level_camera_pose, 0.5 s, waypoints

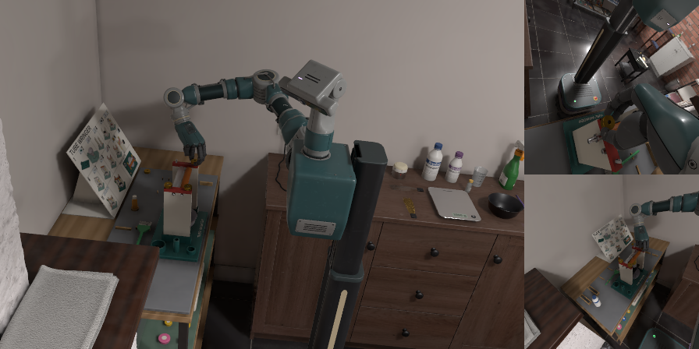R -139 934 1581, 1 100 1, 69 0 -72, 18, tips 16 30 124, 24 64 125, 6 64 125, -10 40 60, -21 40 54. Base. Camera 1194, 5 52 85, 99 -10 0
R465733645501600501569500428018t500500500i500500500m500500500r500500500l500500500 B500500500

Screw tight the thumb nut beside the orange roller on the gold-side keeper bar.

R466733646502600501470502405004t501512497i499494498m501494497r500501497l500502496
